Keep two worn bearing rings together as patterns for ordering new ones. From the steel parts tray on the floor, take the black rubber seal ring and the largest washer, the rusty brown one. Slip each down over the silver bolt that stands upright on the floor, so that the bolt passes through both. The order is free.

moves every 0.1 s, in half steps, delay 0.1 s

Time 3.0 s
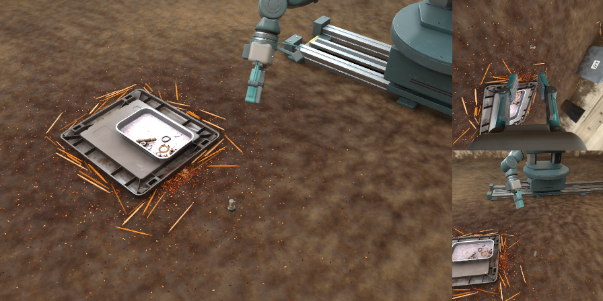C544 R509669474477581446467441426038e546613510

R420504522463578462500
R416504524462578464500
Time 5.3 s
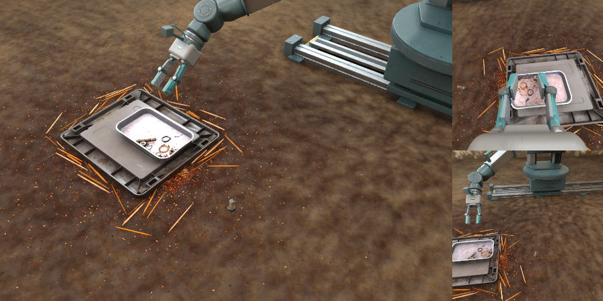C544 R450672494442559444430500572038e506629528

R500546500e500546500
R500558500e500558500
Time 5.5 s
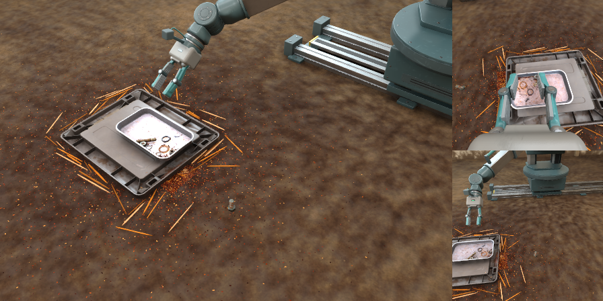C544 R450675494442559444430500572038e506631528

R500566500e500564497
R500562500e500562500
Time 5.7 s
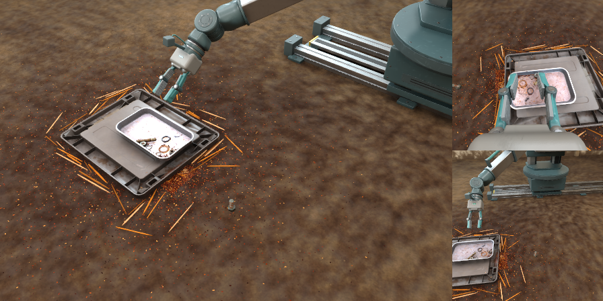C544 R450680494442559444430500572038e506636528

R500556500e500556500
R500552500e500552500
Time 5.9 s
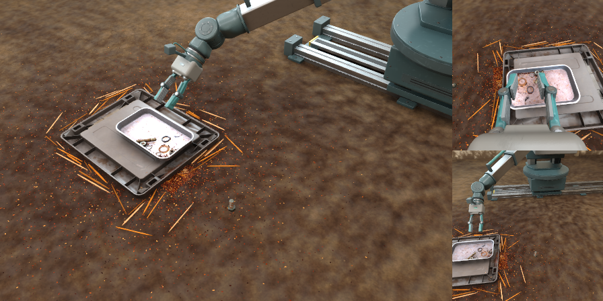C544 R450686494442559444430500572038e506642528

R500548500e500548500
R500548500e500548500
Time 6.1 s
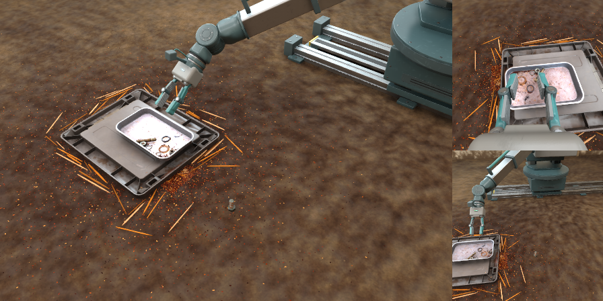C544 R450691494442559444430500572038e506647528

R500544500e500546500
R500550500e500550500
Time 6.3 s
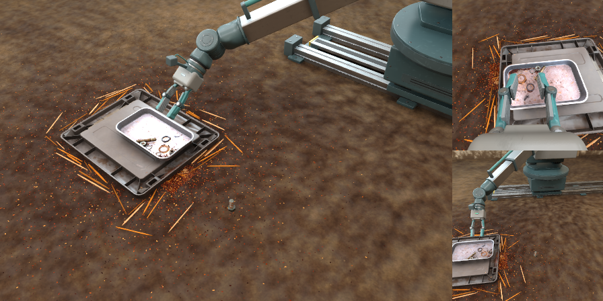C544 R450695494442559444430500572038e506651528

R500552500e500552500
R500550500e500550500
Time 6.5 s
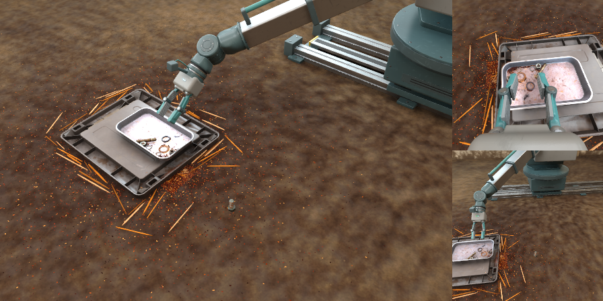C544 R450699494442559444430500572038e506655528

R500538500e500540500
R500522500
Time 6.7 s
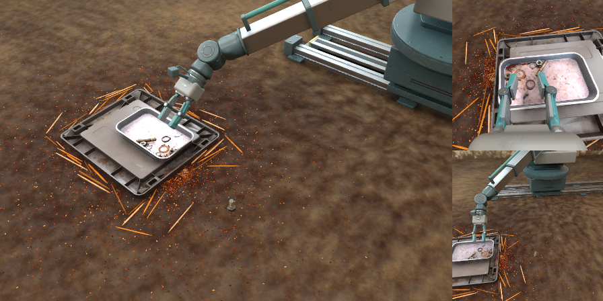C544 R450704494442559444430500572038e506660528

hold
hold
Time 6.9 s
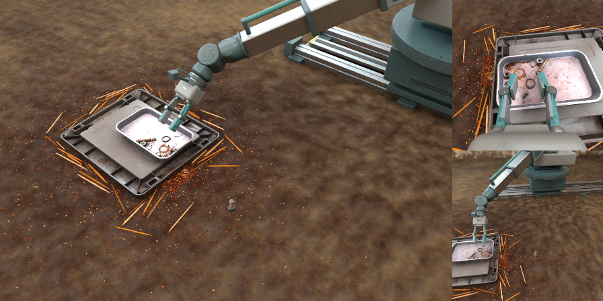C544 R450705494442559444430500572038e506663528

hold
hold
hold
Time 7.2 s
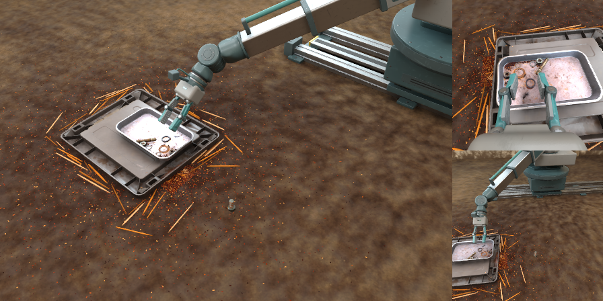C544 R450705494442559444430500572038e506663528

R494510498
R486522495
R482536494
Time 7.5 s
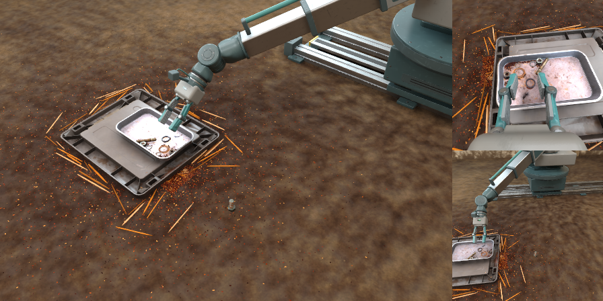C544 R450706494442559444430500572038e506663528

R482542494
R488540496
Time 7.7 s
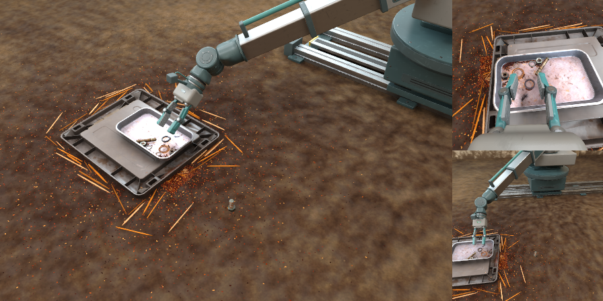C544 R448708494442559444430500572038e504665528

R494534498
R498526499
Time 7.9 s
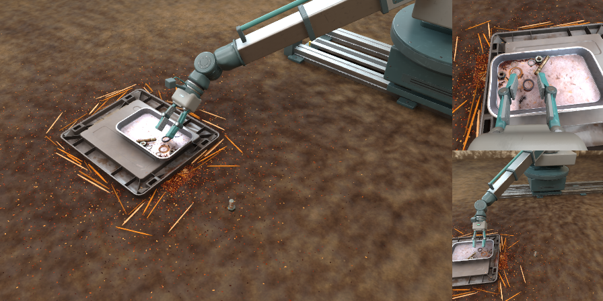C544 R447712493442559444430500572038e503669527

R500520500
R500512500
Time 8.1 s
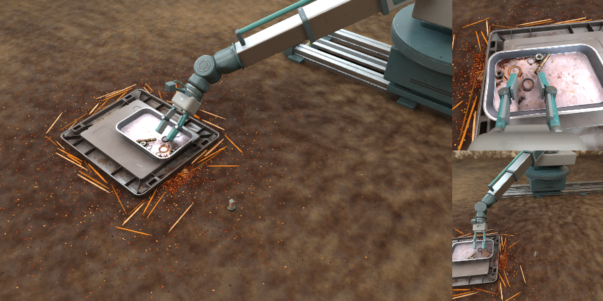C544 R447715493442559444430500572038e502671527

R500508500
hold
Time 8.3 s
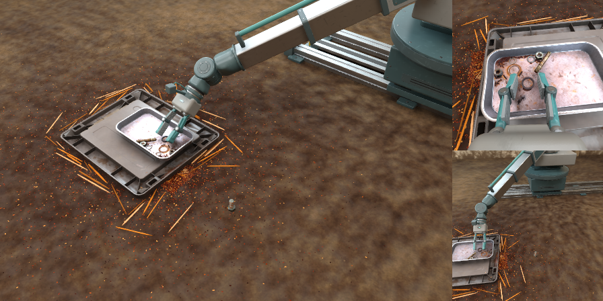C544 R447716493442559444430500572038e502672527

hold
R500504500500500500490
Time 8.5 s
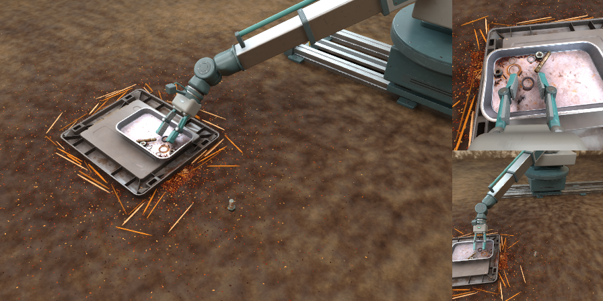C544 R447716493442559444430500572038e502673527

R500504500500500500490
R500504500501500498490
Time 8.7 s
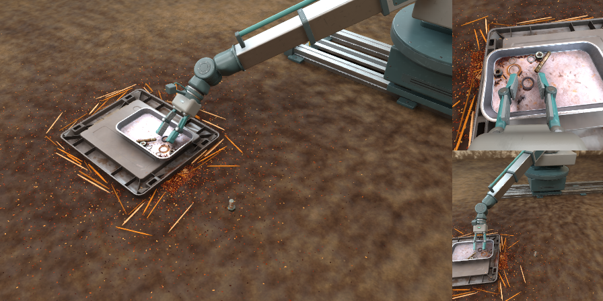C544 R447716493442558443430500572038e502673527

R500504500501500498485
hold
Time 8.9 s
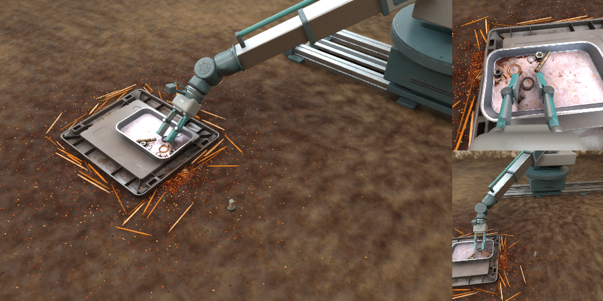C544 R447716493442558443430500572028e502673528

hold
hold
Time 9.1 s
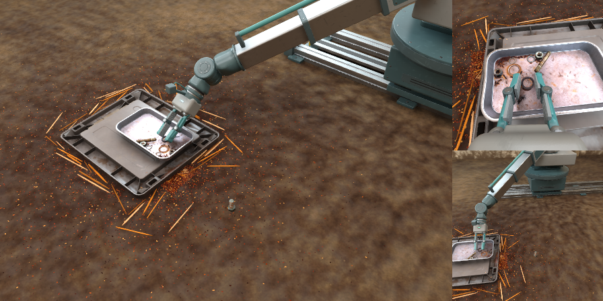C544 R447716493442559444430500572026e502672527

hold
R500504500500500500493
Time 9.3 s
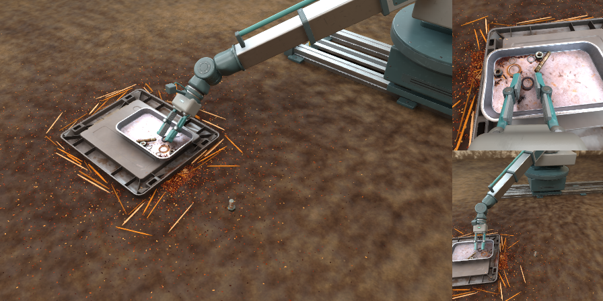C544 R447716493442559444430500572026e502672527

R500504500500500500504
hold
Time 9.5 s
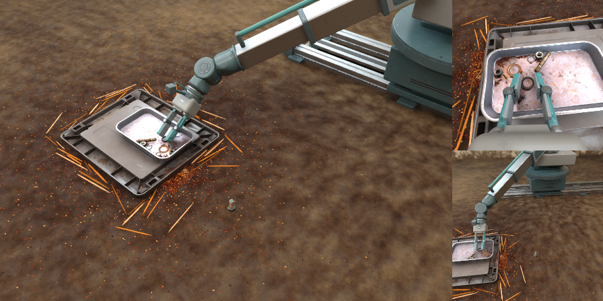C544 R447716493442559444430500572025e502672527

hold
hold
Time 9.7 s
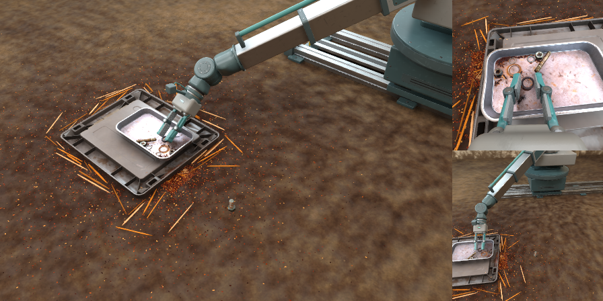C544 R447716493442558443430500572025e502673528

hold
hold
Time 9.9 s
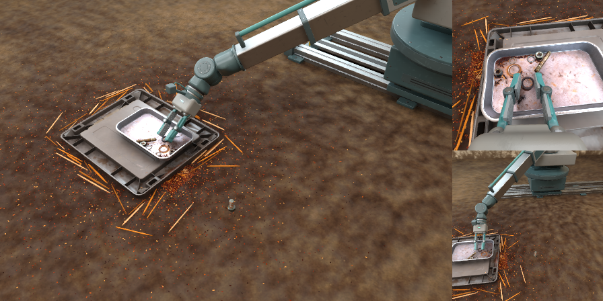C544 R447716493442558443430500572025e502673528

hold
R500492500
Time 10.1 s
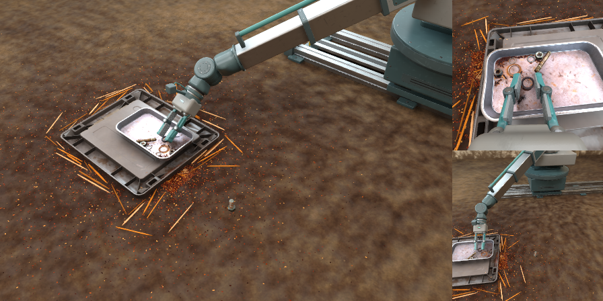C544 R447716493442558443430500572025e502673528

R500478500
R500454497
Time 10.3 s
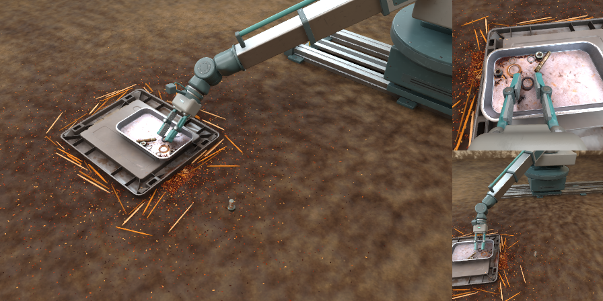C544 R447716493442559444430500572025e502671527

R503438492500498500500
R522434471500496500500
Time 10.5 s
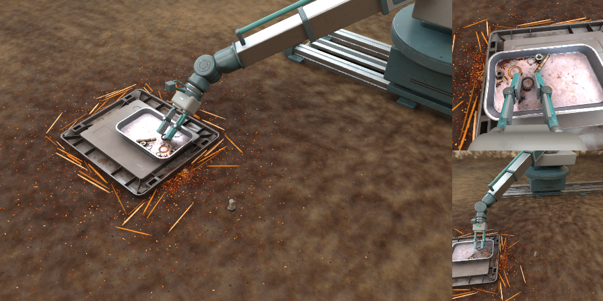C544 R447713493442559444430500572025e502669527

R543440447500492500500
R563460420500490500500
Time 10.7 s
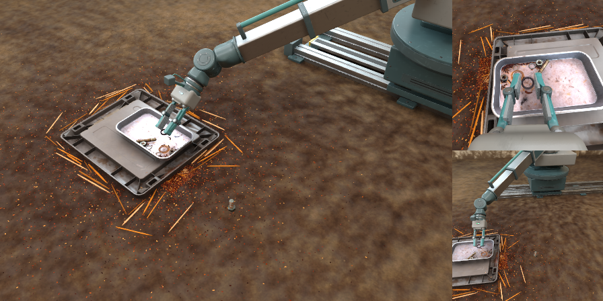C544 R447707492442559443430500571025e503664526

R574480406500488500500
R580494398500486500500
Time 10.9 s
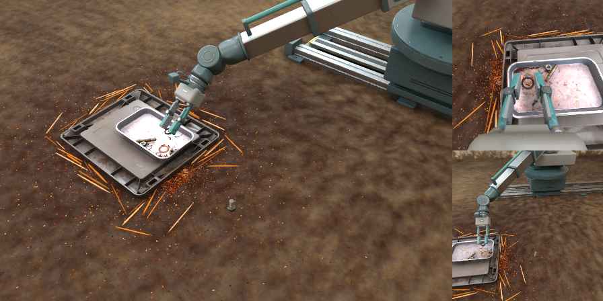C544 R453702486444559442428500569025e507660522

R581502396500484500500
R581504396500482500500
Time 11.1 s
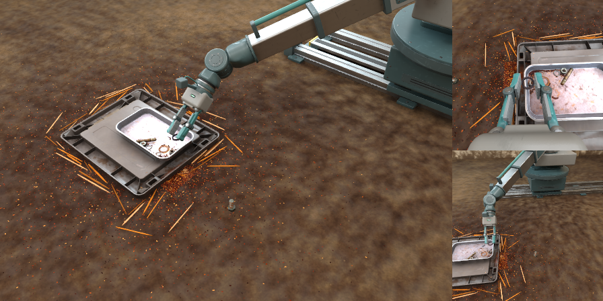C544 R459702477446559440425500566025e513659515

R581504396500482500500
R581504396500482500500
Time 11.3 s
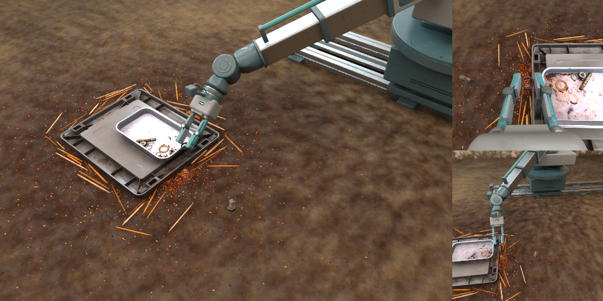C544 R467702467449559437422500562025e518659508

R581504396498482499500
R580504398498484499500
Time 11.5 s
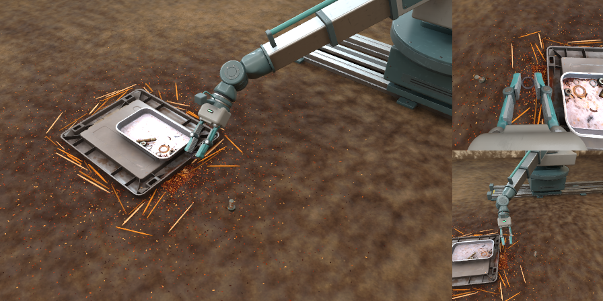C544 R474702458453559435419500558025e523659502

R579504399500486500500
R575506404500488500500
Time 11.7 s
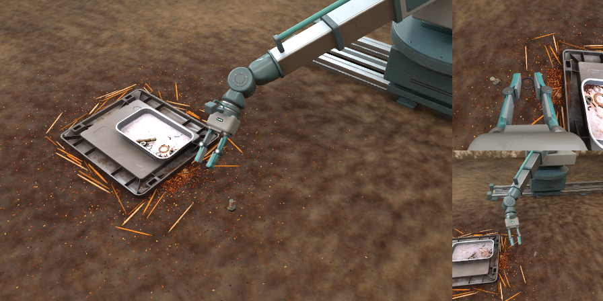C544 R483703447457559432415500553025e530660492

R568512414500490500500
R555524431
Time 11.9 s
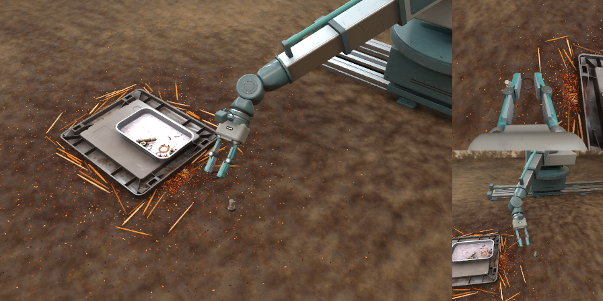C544 R488703440459559431414500551025e532660488

R540534450
R523536473
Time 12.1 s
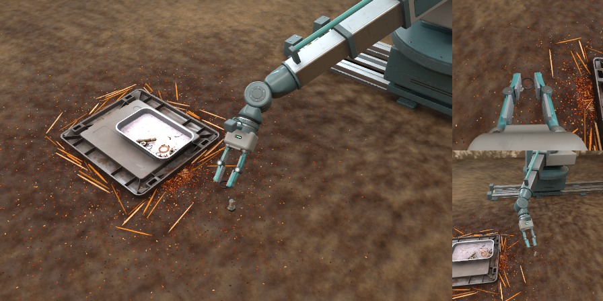C544 R493704434460559430413500549025e536661483

R511530486
R504520495
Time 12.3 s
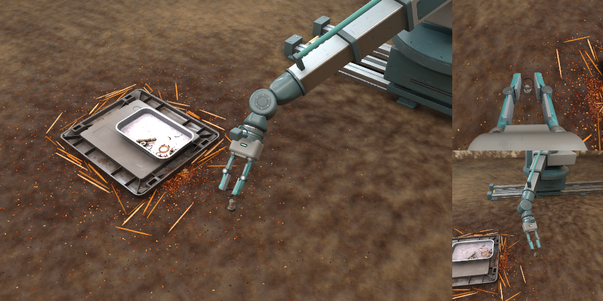C544 R496708430461559429413500549025e538664480

R501512498
hold
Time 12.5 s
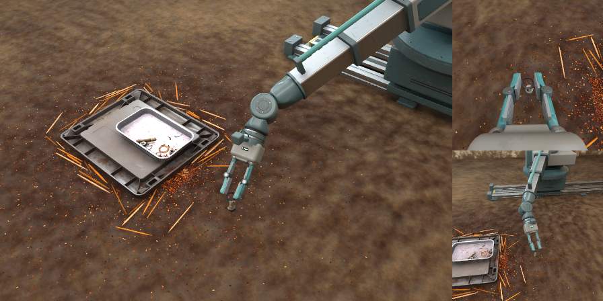C544 R496710430461559429413500549025e539666480

R499502502
hold
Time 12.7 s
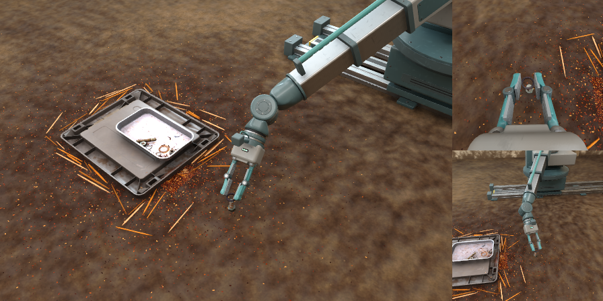C544 R496711430461559429413500549025e539666480

hold
hold
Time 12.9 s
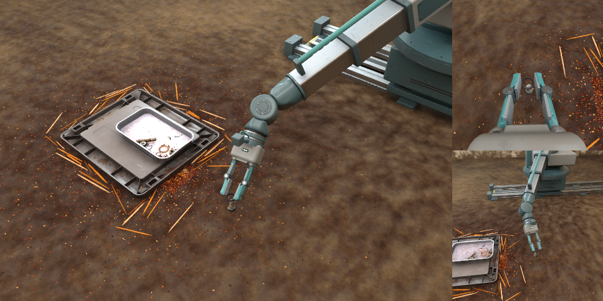C544 R496711430461559429413500549025e539666480

R500508503
R501516506
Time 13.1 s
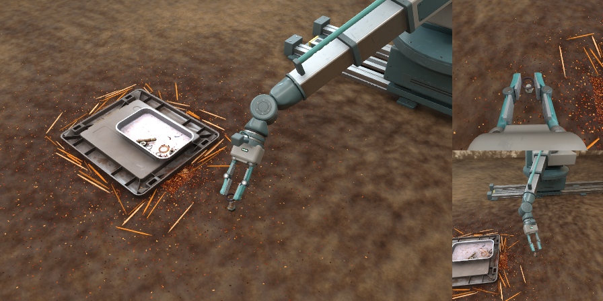C544 R496711430461559429413500549025e539666480

R500526507500498500500
R499534504
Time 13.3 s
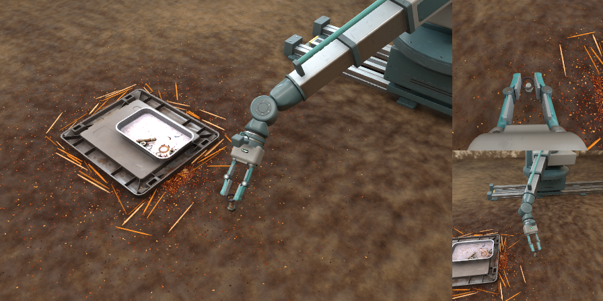C544 R496712431461559429413500549025e539667480

R499538502
R500536500
